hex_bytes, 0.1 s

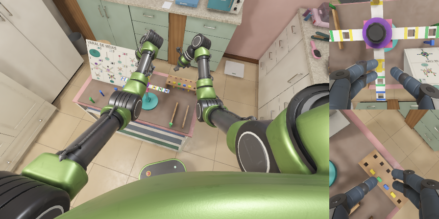R 103 689 644, -10 91 39, 80 -16 57, 24, tips 0 -20 145, 12 21 146, -12 21 146. L -117 661 579, 0 100 -9, -90 4 43, 21, tips 0 19 146, 12 -19 147, -12 -18 147. Base. Camera 934, 0 90 44, 100 0 0

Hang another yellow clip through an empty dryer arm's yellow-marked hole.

7E27FB8417D8854724D9280078382E80084D82080084D82080C9147D886276A7ABD16800800800800800800800800800800800800
